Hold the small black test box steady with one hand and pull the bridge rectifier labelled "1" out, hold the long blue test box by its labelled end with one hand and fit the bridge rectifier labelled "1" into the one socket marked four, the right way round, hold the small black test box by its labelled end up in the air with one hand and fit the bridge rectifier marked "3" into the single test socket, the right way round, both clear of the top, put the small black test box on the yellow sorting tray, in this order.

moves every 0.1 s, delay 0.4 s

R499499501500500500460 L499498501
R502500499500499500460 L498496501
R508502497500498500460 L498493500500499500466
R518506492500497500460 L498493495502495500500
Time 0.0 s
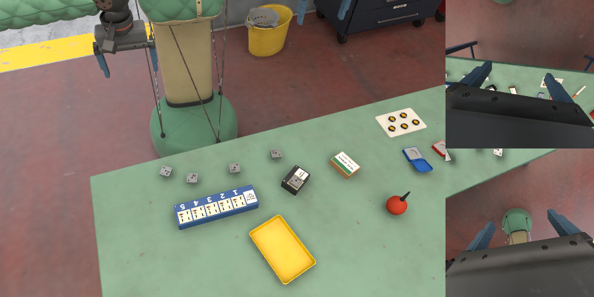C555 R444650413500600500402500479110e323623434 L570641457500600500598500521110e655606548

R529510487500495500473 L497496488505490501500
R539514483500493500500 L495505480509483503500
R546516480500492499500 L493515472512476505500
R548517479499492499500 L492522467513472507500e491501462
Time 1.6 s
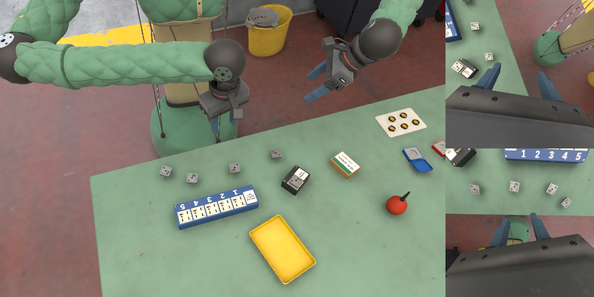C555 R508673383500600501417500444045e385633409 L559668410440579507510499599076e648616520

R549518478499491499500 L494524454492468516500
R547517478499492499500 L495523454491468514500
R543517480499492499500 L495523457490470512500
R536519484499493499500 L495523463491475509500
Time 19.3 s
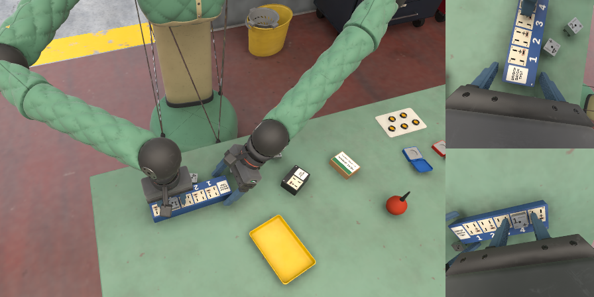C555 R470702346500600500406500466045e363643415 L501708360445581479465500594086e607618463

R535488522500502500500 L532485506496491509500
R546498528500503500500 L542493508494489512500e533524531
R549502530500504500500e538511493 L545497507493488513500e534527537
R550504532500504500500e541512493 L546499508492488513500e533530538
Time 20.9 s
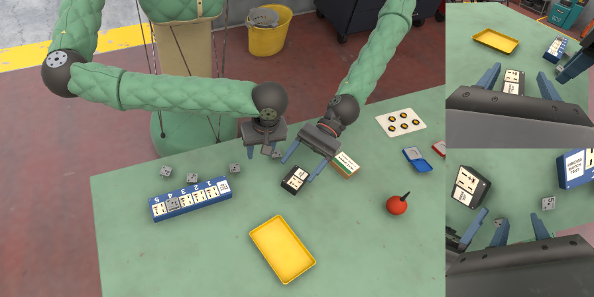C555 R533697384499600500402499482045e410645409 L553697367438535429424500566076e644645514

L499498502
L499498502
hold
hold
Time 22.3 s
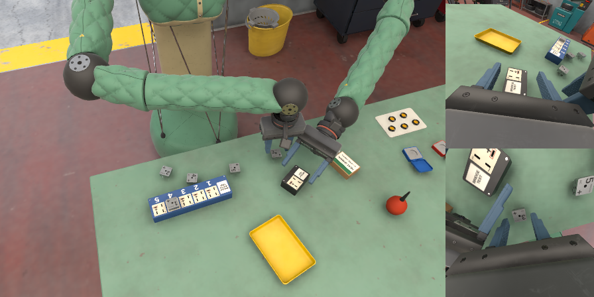C555 R542702389500600500401500484045e416647410 L552698366439534429424500565076e644645513

R499505500500501500495 L497504499500500500488
R499510501 L497508497
R499512501 L496510496
R499510501 L495512496
R499506501 L495509497
L496505498
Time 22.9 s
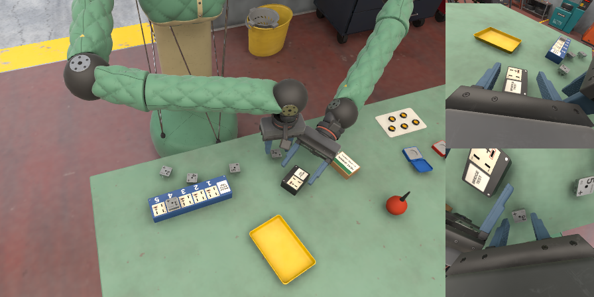C555 R542703389500600500401500485045e416648410 L552699366439534429424500565075e643647513

L497501499
hold
hold
R499499500499500500460 L499498501500500500460
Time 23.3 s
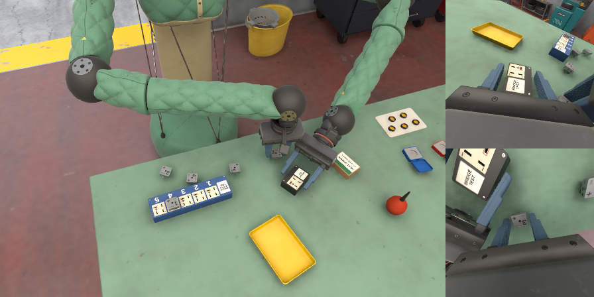C555 R542708389500600500401500485040e417650411 L551705364438534429424499565064e642652511

L499498501500500500460
R499498501 L499498501500500499460
L498497501499500499460
L498497501499500500490
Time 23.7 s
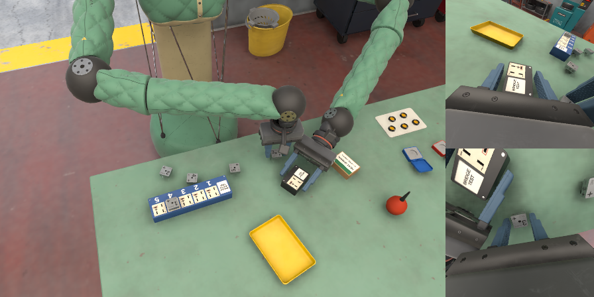C555 R542708389500600500401500485040e416650411 L550705364439534429424500565064e641652511

L498498501500500500490
L499498501500500500490
hold
L498498501
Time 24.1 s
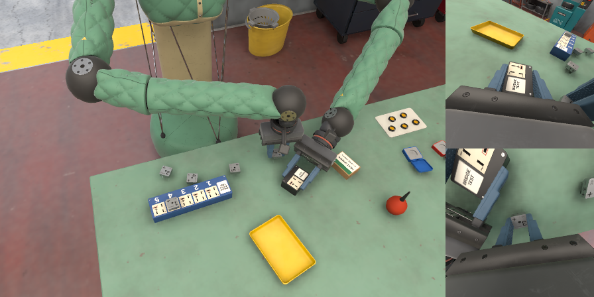C555 R542708389500600500401500485028e416650411 L550705364439534429424500565049e642652511

hold
hold
hold
hold
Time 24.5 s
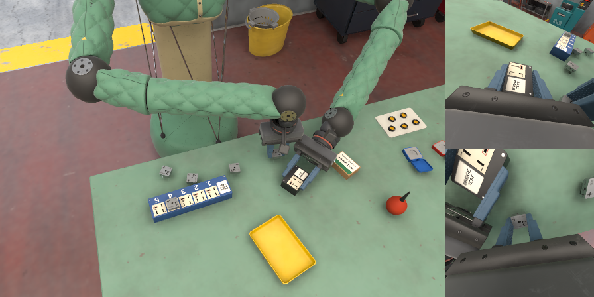C555 R542708389500600500401500485028e416650411 L551705364438534429424500565049e642653511

R499492500
R498484499500501500500
R497474491500507500500
R495469482500515500500 L498497501
R493467470500524500500 L498492500500499500500
R491471464500529499500e507494500 L497487499500498500500
R492478470500524499500 L495486497500497499500
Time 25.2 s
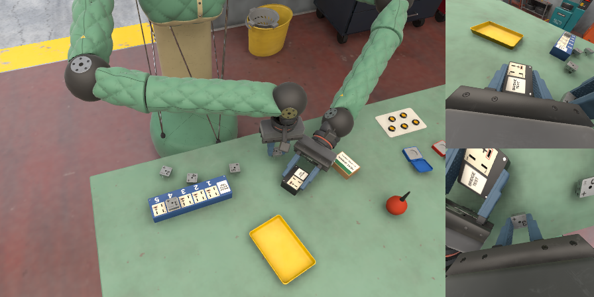C555 R541702388500600499401500489028e416647410 L551705364438534429424500565049e641653511

R494486480500517500500 L493486496500495499500
R496489486499512500500 L491487495500494500500
R496489487499511500500 L493488495500494500500
R496488486499511500500 L493489495501494500500
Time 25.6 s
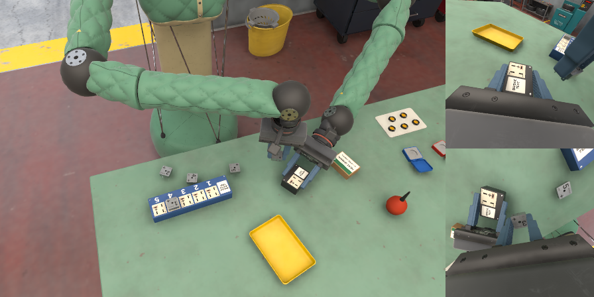C555 R538691374500600500403500525028e416642409 L550702363440534427423500563049e642646509

R496489486500512500500 L493489494501493500500
R496488485500513500500 L490490491500490499500e478456466
R495487482500515500500 L489490488500486499500e472457462
R495485481500515500500 L488490486500484499500e469463462
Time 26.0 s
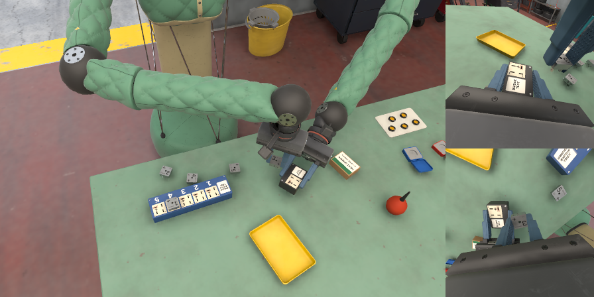C555 R537687368500600500409500541028e417640409 L548698360447533422417499556049e639626501

R495485481499515500500 L488490486500484500500e469473464
R495483478499519500500 L486488483500481500500e464477461
R493478470499525500500 L482485478500475500500e459488456
R491477465500529499500 L478484475500470499500e457503454
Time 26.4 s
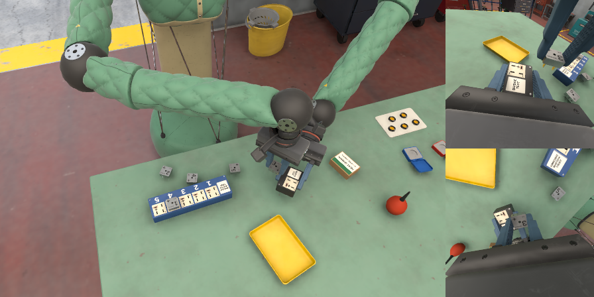C555 R536682360500600500419499559028e419637409 L544695355462534414409500541049e630606488

R491480465500528499500 L476484474501467500500e459522455
R492488469499524500500 L476484475501468500500e460533457
R496501481499516500500 L480486480500473500500
R498513492499508500500 L485490488499481500500
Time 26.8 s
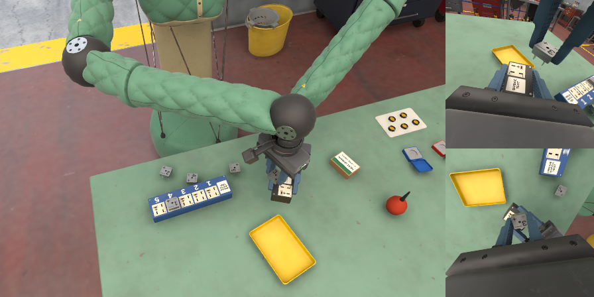C555 R533674348500600500444500583028e422632409 L538689346492533406400500508049e615599473

R498514499 L491493495499490500500
R498507501 L496496499500496500500
hold
R499499501
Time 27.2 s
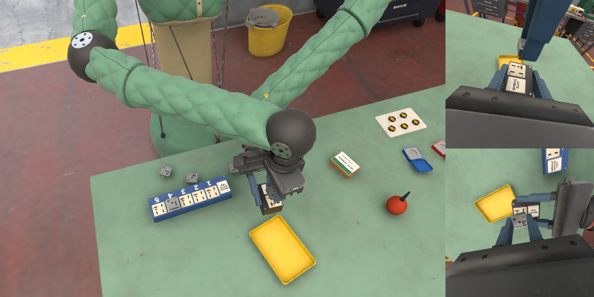C555 R532675338500600500466500594028e426631410 L531685338528534410404500470049e601605460

hold
L498499500
hold
hold
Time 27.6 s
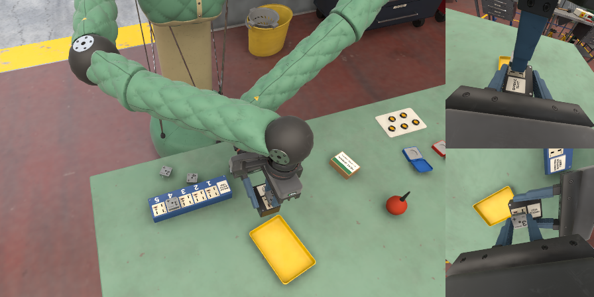C555 R531677338500600500467500594028e426632410 L530684337531534411406500467049e599605458

R499498502500501500500
L500498502
R500498502500500500500
hold
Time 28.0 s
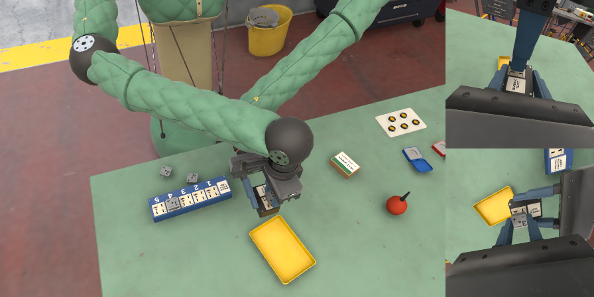C555 R531677338500600500467500594028e426632410 L529684337531534411406500467049e599606458

hold
R497499501
R497501501
R497504501
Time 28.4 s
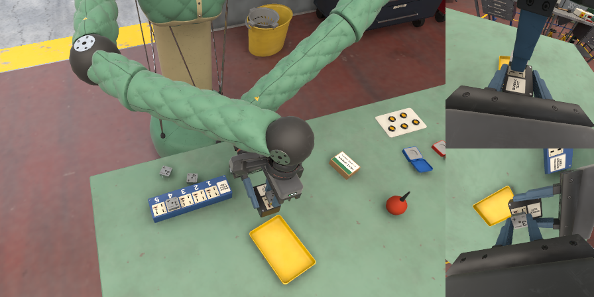C555 R532677338500600500467500594028e426632410 L530684337531534411406500467049e599606458

R497506502
R497506502
R498506501
hold
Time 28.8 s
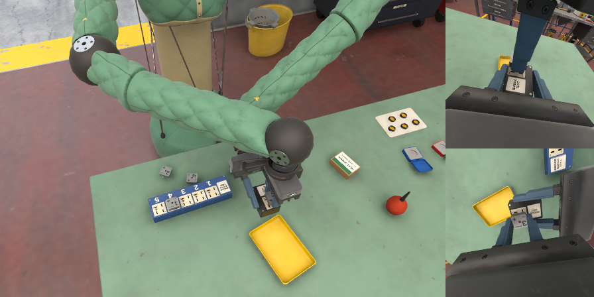C555 R531678338500600500467500594028e426633410 L530684337531534411406500467049e599606458

R499503501
hold
R498502502 L499496501
hold
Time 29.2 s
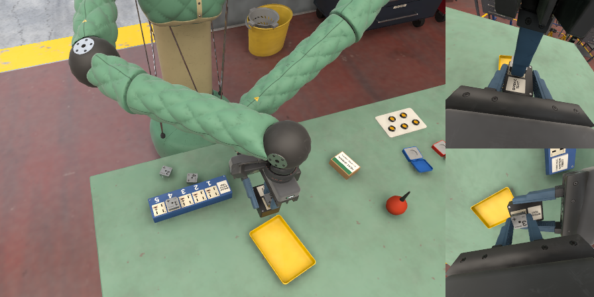C555 R531681338500600500467500594028e425634410 L530685337531535411406500467049e599606458

hold
R498505501 L499494501
R498508501 L499492500
R498511502 L499490501498500499500
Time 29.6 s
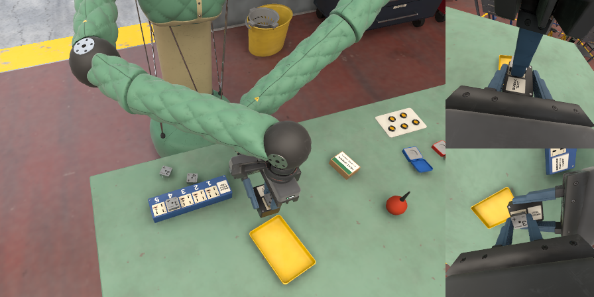C555 R531681338500600499467500594028e425634410 L530685337531535411406500467049e599606458

R498513502 L499487501497500499500
R498514502 L499487501
hold
R497508502 L498492501
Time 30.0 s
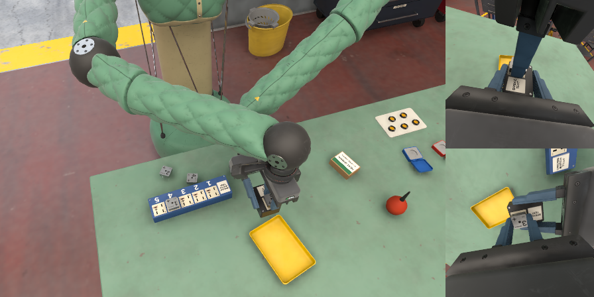C555 R531681338500600499467501594028e425634410 L530684337531535412406500467049e599606458

R497504502 L498495501498500499500
R497501502 L499499501499500499500
R498499502 L499502501
R498498503
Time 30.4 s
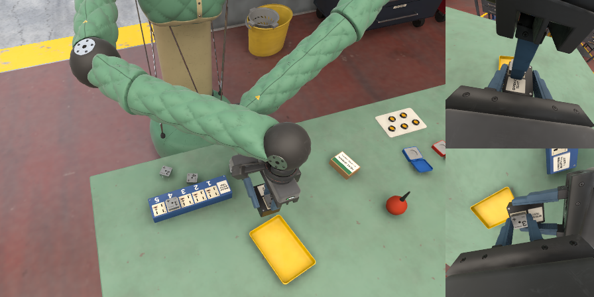C555 R531681338500600499467501594028e425634410 L530683337531535411406499467050e599605459

hold
hold
hold
R499499502502500500517
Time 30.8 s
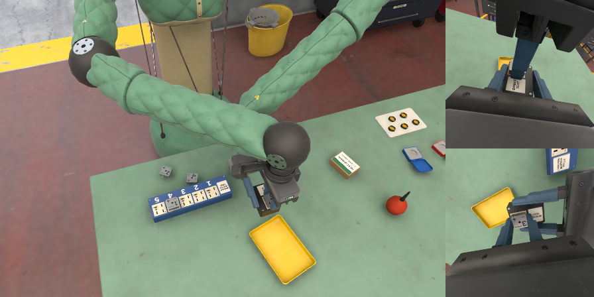C555 R531681338500600499467501594028e425634410 L530683337531534411406499467049e599606458

hold
hold
L499503502
hold
hold
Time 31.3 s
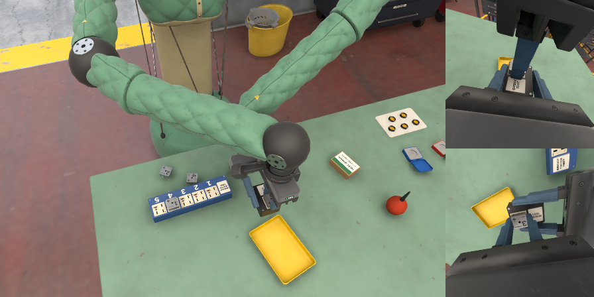C555 R531681338500600500467500594034e425634410 L530683337531534411406499467049e599605458

R499494502
R499487502
R496478501 L501501498500501500500
R490471501499500500500 L505503491500502500500
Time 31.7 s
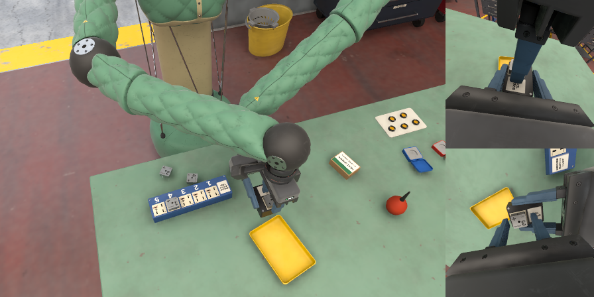C555 R531681338500600501467499594045e425634410 L530684337531534411406500467049e599606458

R479469502 L510508480500504500500
R465474504 L516513469500506500500e493516493
R456483504500500500500 L519519463499507500500
R455491504499500500500 L518521464499506500500
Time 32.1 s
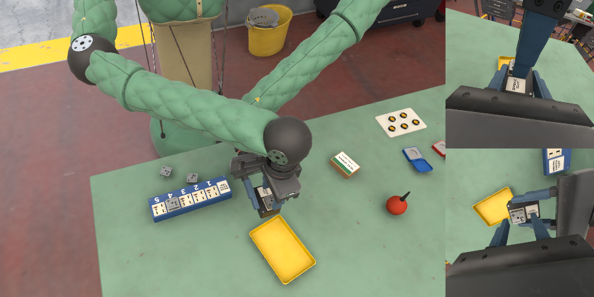C555 R529674338500600500467500594045e424631409 L531685335530534411405500468049e599607458

R465499504 L514521474500505500500
R479507503 L508516487
R491508503 L503510497
R497505503 L500504500
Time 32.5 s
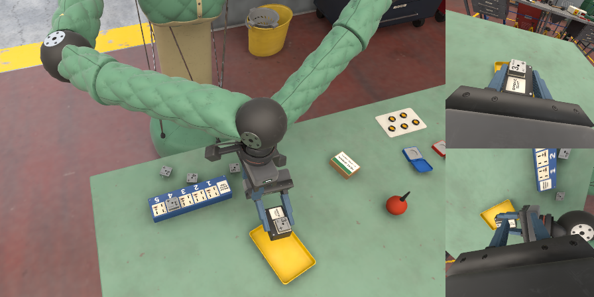C555 R514666340500600498467501594045e407629408 L538693321522533408403499476049e598613457

R498501502 L499500501
hold
hold
hold
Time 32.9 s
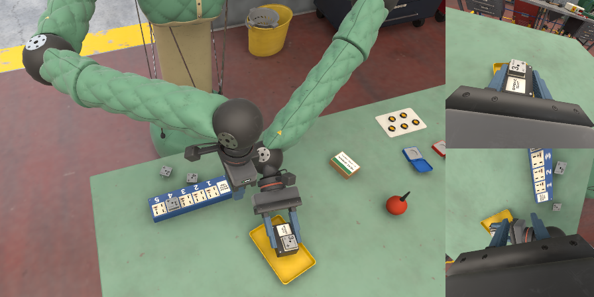C555 R508669341500600498467502594045e401631408 L541698317520534408402499479049e598617456

R499499501 L499498501
hold
hold
hold
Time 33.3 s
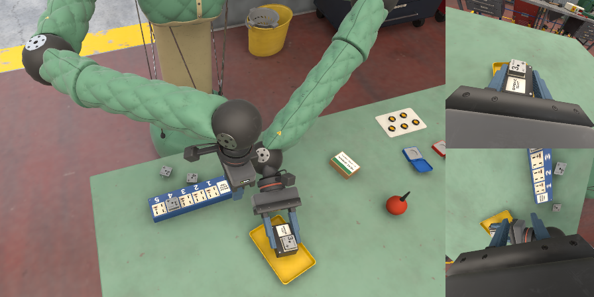C555 R508670340500600499467501594045e401631408 L540698317520534408402499479049e598617456

L500498502
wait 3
L499502501499501499500
L498506501
L498510501
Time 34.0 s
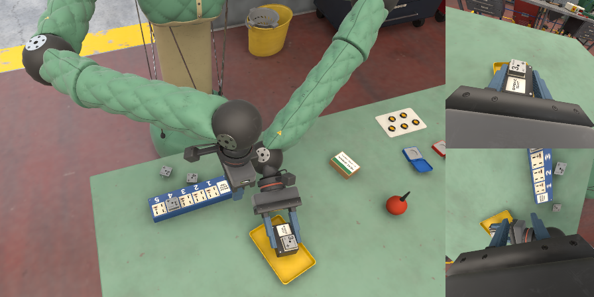C555 R508670341500600498467501594045e401631408 L541698317520534408402499479049e598617456

L498510501
L499509501
L499506501
L499503501
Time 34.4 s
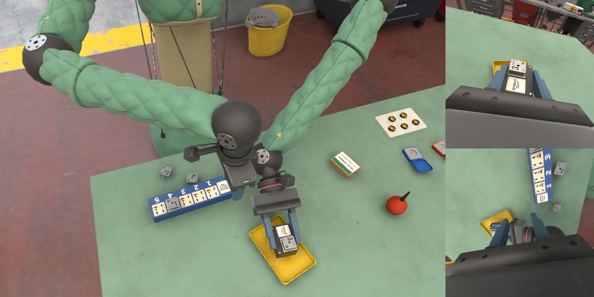C555 R508670340500600498467501594045e401631408 L540701317519533408402500480049e598619456

hold
hold
hold
L499501501500500500516
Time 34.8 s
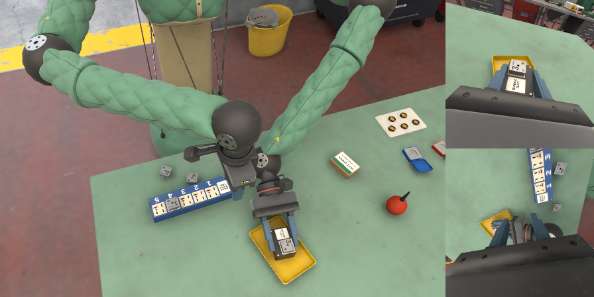C555 R508670341500600498467501594045e401631408 L540704317519533408402500480049e597622456

hold
hold
hold
R499498501
hold
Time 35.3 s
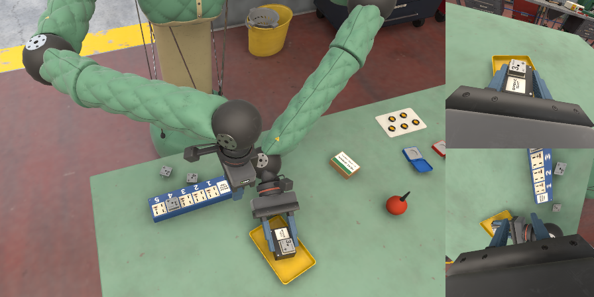C555 R508670341500600498467501594045e401631408 L540704317519533408402500480058e597622455

L499494502
L499488502e493499495
L498478507e498491499
L496468516e503483503
